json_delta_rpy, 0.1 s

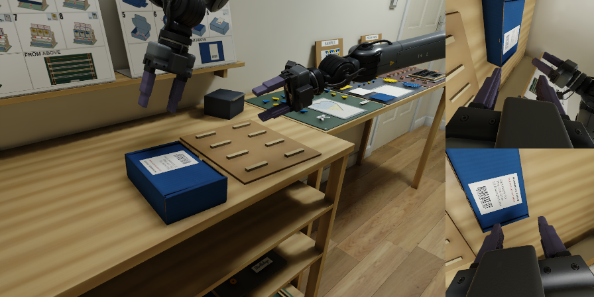R 591 -96 194, 34 -2 -94, 94 -6 34, 60. L 373 8 182, 89 -32 -33, 34 -3 94, 60. Base. Camera 911 521 423, -57 -69 -44, -78 62 3

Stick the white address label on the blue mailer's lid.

{"done": true}
